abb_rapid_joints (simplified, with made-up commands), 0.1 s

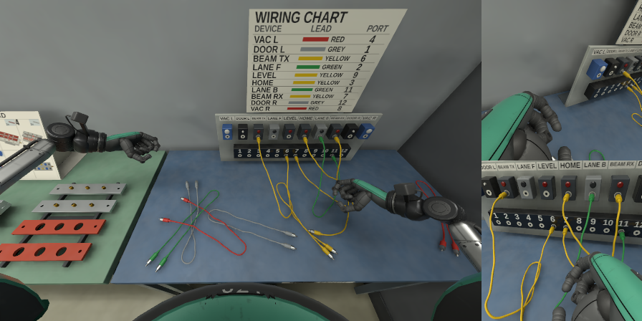R joints -32 39 26 121 78 -57 11, 357 -303 134, 3 62 -78, 100 -7 -3, 11, tips 17 28 106, 17 65 108, 6 43 74, -10 40 66, -22 39 60. L joints 25 64 -24 86 118 -61 -2, 481 290 216, -22 -73 -65, -97 24 5, 11, tips 17 -28 106, 17 -66 108, 6 -43 74, -10 -40 66, -22 -39 60. Torso joints 386. Base. Head 0 45. Camera 88 0 596, 70 0 -72, 0 -100 0
T_ROB_R: MoveAbsJ [-31.9,38.9,26.3,120.7,77.6,-56.5,11.4], v10, fine, tool0;
T_ROB_R: g_MoveTo 10.9;
T_ROB_R: Set_thumb [17.3,28.5,106.0];
T_ROB_R: Set_index [17.4,65.4,107.6];
T_ROB_R: Set_middle [6.4,43.3,74.2];
T_ROB_R: Set_ring [-10.1,40.0,66.3];
T_ROB_R: Set_little [-21.6,38.6,59.8];
T_ROB_L: MoveAbsJ [25.0,64.4,-24.3,86.3,117.5,-60.6,-2.3], v10, fine, tool0;
T_ROB_L: g_MoveTo 11.1;
T_ROB_L: Set_thumb [17.2,-28.5,106.5];
T_ROB_L: Set_index [17.4,-65.7,107.6];
T_ROB_L: Set_middle [6.4,-43.4,74.1];
T_ROB_L: Set_ring [-9.9,-40.2,66.0];
T_ROB_L: Set_little [-21.8,-39.1,59.5];
Set_torso [385.7];
Set_base [0.0,0.0,0.0];
Set_head [-0.1,44.9];

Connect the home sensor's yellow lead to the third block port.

T_ROB_R: MoveAbsJ [-43.3,30.2,28.6,127.2,68.6,-50.4,11.1], v500, fine, tool0;
T_ROB_R: g_MoveTo 11.2;
T_ROB_R: Set_thumb [17.1,28.1,106.5];
T_ROB_R: Set_index [17.4,65.1,107.6];
T_ROB_R: Set_middle [6.3,44.0,74.3];
T_ROB_R: Set_ring [-10.2,39.9,66.0];
T_ROB_R: Set_little [-21.4,38.7,59.8];
T_ROB_L: MoveAbsJ [24.9,64.5,-24.3,86.4,117.5,-60.5,-2.2], v10, fine, tool0;
T_ROB_L: g_MoveTo 11.4;
T_ROB_L: Set_thumb [17.4,-27.9,106.4];
T_ROB_L: Set_index [17.2,-65.8,107.6];
T_ROB_L: Set_middle [6.4,-43.5,74.2];
T_ROB_L: Set_ring [-9.9,-40.1,66.0];
T_ROB_L: Set_little [-21.6,-39.1,59.7];
Set_base [0.2,0.0,0.0];
Set_head [-0.1,44.8];
